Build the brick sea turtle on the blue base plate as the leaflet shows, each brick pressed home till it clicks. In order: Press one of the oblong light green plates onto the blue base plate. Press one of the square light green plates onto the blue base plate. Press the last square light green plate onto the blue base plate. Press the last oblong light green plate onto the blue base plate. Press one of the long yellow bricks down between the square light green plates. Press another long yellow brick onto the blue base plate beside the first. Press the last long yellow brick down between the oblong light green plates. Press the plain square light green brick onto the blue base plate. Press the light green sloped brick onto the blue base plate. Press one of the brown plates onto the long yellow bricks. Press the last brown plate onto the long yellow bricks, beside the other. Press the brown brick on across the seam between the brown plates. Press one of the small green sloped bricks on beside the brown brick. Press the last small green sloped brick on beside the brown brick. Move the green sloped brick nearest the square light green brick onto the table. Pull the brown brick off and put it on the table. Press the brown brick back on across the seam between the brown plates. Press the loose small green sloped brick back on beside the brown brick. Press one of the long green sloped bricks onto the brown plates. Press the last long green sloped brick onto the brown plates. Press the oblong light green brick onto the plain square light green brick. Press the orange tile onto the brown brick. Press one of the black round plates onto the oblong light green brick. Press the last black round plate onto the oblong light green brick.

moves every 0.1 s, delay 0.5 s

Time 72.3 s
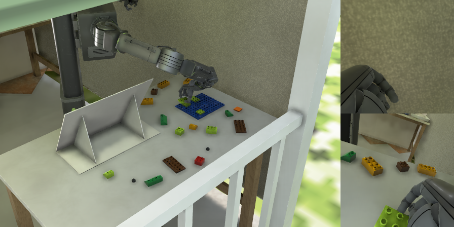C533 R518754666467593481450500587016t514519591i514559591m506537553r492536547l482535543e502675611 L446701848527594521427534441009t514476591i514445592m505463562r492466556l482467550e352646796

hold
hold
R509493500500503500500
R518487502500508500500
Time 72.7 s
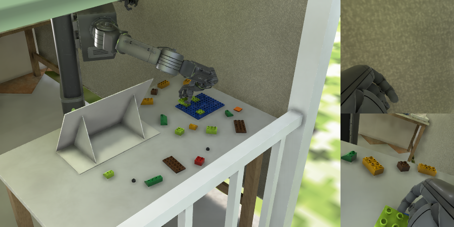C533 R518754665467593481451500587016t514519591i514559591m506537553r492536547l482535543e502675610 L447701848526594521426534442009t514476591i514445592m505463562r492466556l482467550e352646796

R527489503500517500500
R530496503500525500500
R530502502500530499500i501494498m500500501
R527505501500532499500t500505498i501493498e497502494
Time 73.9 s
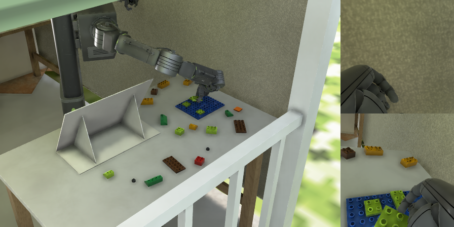C533 R537753668462593503510501600016t514519591i514558592m506537553r492536547l482535543e500676607 L447701848527594521426534442009t514476591i514445592m505463562r492466556l482467550e352646796

R516518502500526499500e498511500
R509518502500519499500
R503514501500511499500
R501509500
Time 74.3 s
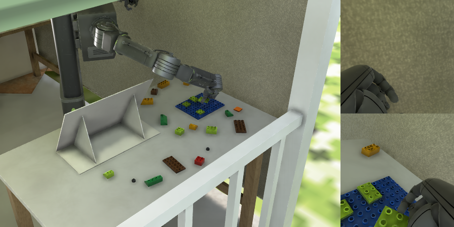C533 R546755669467593518548500588016t514519591i514558592m506537552r491536547l482535543e499677605 L447701848527594521426534442009t514476591i514445592m505463562r492466556l482467550e352646796

Rt500507497i501493497
Rt499504498i500495498
hold
Rm500500501
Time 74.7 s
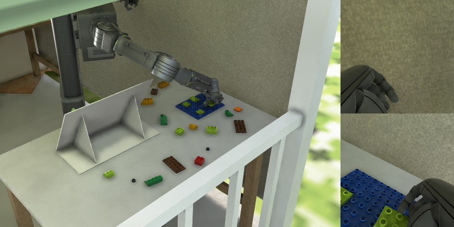C533 R552761670474593526571500570016t515519591i514558592m506537552r491536547l482535543e498680605 L447701848527594521426534442009t514476591i514445592m505463562r492466556l482467550e352646796

Rt500504498
R499500499500500501500
R500501500499500505500
R501503500498500508500
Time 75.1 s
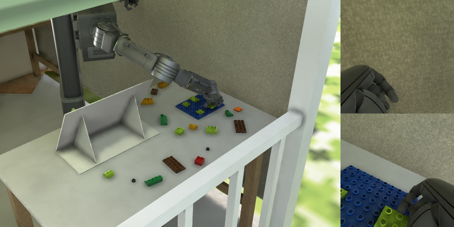C533 R552763671475593527573500568016t514519591i514558592m506537552r491536547l482535543e498681606 L447701848527594521426534442009t514476591i514445592m505463562r492466556l482467550e352646796

R501504501498500507500
R500504500
R499504500
R499504499
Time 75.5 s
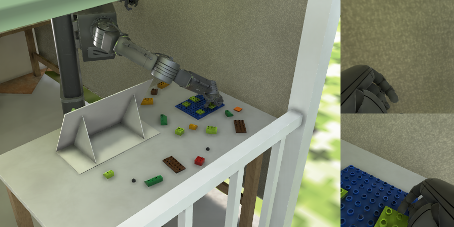C533 R552763670474593527573501568016t514519591i514558592m506537553r491536547l482535543e498681606 L447701848527594521426534442009t514476591i514445592m505463562r492466556l482467550e352646796

R500503500
R500503500
hold
R498500500
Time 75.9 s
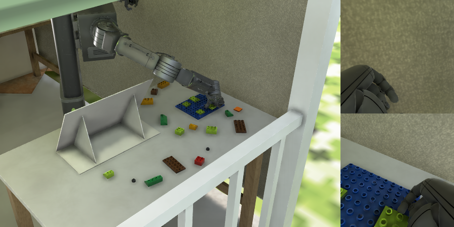C533 R552765671467591525573507568016t514519591i514558592m506537553r491536547l482535543e500682609 L447701848526594521426534442009t514476591i514445592m505463562r492466556l482467550e352646796

R498500499
R498500498
R500500498
hold
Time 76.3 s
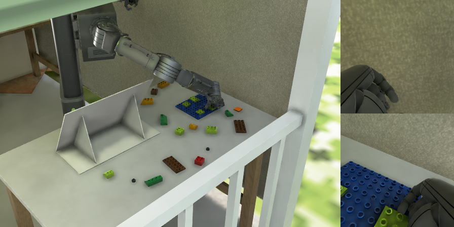C533 R552766671467591525573507568016t514519591i514558592m506537553r491536547l482535543e500683609 L447701848527594521426534442009t514476591i514445592m505463562r492466556l482467550e352646796

R500501499
R500502500
R499504500
R499505500t500505498i501494498
Rt499507498i501493498
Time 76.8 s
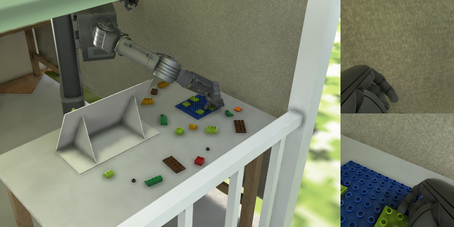C533 R552766671467591525573507568016t514519591i514558592m506537553r491536547l482535543e500683609 L447701848527594521426534442009t514476591i514445592m505463562r492466556l482467550e352646796

Rt499508497i501492498m500500499
Rt499509497i501491498
Rt500510496i502490497
hold
Rt500508497i501492498
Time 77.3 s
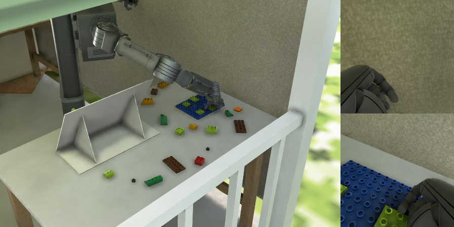C533 R552766671468591525573507568017t515519591i514558591m506537553r491536547l482535543e500684609 L447701848527594521426534442009t514476591i514445592m505463562r492466556l482467550e352646796

R499501500t500503499i500497499
R498499500t499499500i499500500
Rt499498500i499501500
R499498500t499497500i499502500
R499497499t500497500i500503500
R499495499t500497500i500504500
R499491499501501499500i500504500m500499503r500500501l500499502
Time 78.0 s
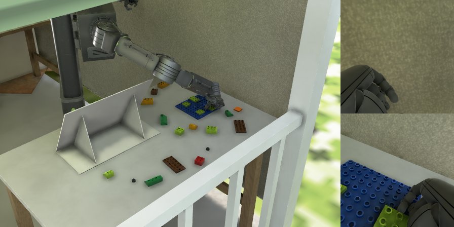C533 R552766671468591525573507568017t515519591i515558591m506537552r491536547l482535543e500683609 L447701848527594521426534442009t514476591i514445592m505463562r492466556l482467550e352646796

R499488499501501498500t499499500m500500505r500498505l500499504
R498490499501500497500m500501506r500499503
R498494499501500496500t500503500i500498501m500500507r500498507l501499505
R499497499502500496500t501509500i501492501l501499504
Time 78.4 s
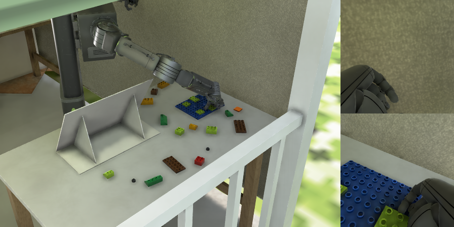C533 R552766671467591525573507568021t514516591i514561591m506537552r491536547l482535543e500683609 L447701848527594521426534442009t514476591i514445592m505463562r492466556l482467550e352646796

R499499499502500496500t501512500i501489501
R499501500t500507500i500497500
R499502500t500500499i500498499r500500499
R499503500500501499500t499494500i500497500r501500500
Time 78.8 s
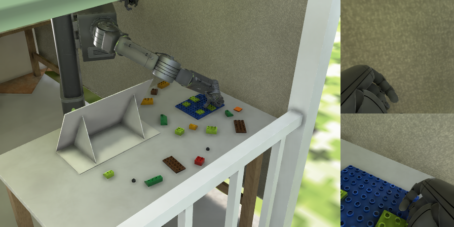C533 R552763670470592526574505568024t513514591i514564591m506537558r491535551l481534547e499681606 L447701848527594521426534442009t514476591i514445592m505463562r492466556l482467550e352646796

R499504499t500499500
R499504499t500502500
R499505499t501504500
R499505500t501504500r499500500
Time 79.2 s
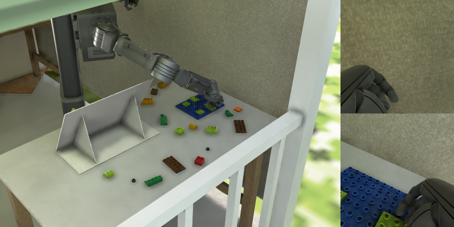C533 R552763670474592528574501568010t514524591i515556592m506537562r491534556l482533550e498681605 L447701848527594521426534442009t514476591i514445592m505463562r492466556l482467550e352646796

R499506500t501503499i501496499r499500499l500500499
R499507499t500506498i501493497m500500498r500500498l500500498
R499509499t500508497i501491496m500500497r500500497
R499509499i501494498l501500498
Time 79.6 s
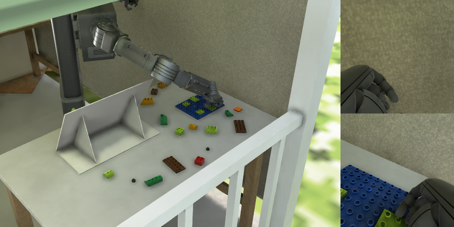C533 R552764670475593528574500567009t514523591i515553592m506537562r492534555l482533550e498682605 L447701848527594521426534442009t514476591i514445592m505463562r492466556l482467550e352646796

R499510500t500503500i500500501m500500497r500500498l501501498
R498510500t499499502i499504503m500500497r500500498
R498510499i499506504r500500498l500500498
R498510499t499496504i499506504m500500497r500500498l500500498
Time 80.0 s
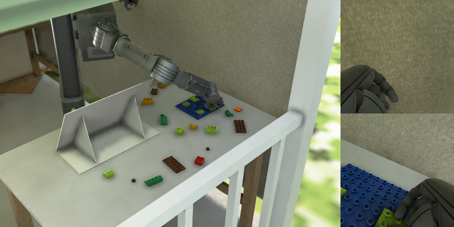C533 R552765671475593528574500567002t516528588i516547589m506537561r492534554l482533549e498684606 L446701848527594521426534442009t514476591i514445592m505463562r492466556l482467550e352646796

Rt498495504m500500499r500501498
R499509500i498506505r500501500l500501500
Rt498494505i498507505m500500502
Rm500500503r500500502l500500502
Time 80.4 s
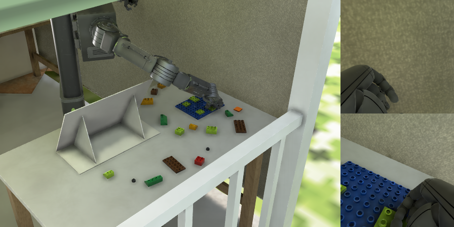C533 R552766670475593528574500567000t516533585i517544587m506537557r492534551l483533547e498685606 L446701848527594521426534442009t514476591i514445592m505463562r492466556l482467550e352646796

Rt498494505r500500502
R499503499m499500503r500500502l500499502e501498501
R498498499500500500500e501494498
R499495499t498493505i498507505r500500502l500500501e500492497
R498492500t499493503i499507503m500500502l500500501
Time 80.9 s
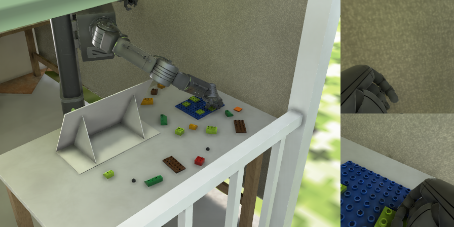C533 R552766670475593528574499567000t516533585i517544586m506537556r492534550l482534546e498685607 L446701848527594521426534442009t514476591i514445592m505463562r492466556l482467550e352647796

R497480501500497500500l500500501
R496468502500494500500m500500502r500500502l500500501
R497471501l500500501
R498484501500497500500
